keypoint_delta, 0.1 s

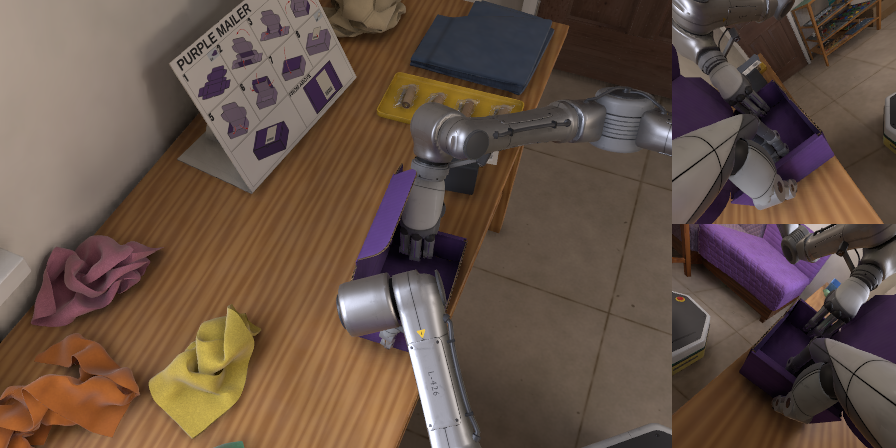R 157 1033 803, 3 99 10, -30 10 -95, 7, tips 17 39 134, 25 61 135, 7 63 134, -11 61 131. L 89 1025 615, -2 100 -5, -37 -6 -93, 22, tips 15 -30 133, 25 -68 134, 6 -68 135, -11 -69 131. Base. Camera 1832, -1 77 64, 100 1 0

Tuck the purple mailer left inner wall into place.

R500504501500500495502499504t499503499i500499500m500501500r500500500 L499503498506501513495499485t500490497i499506499m500503499r500502500 B500500500
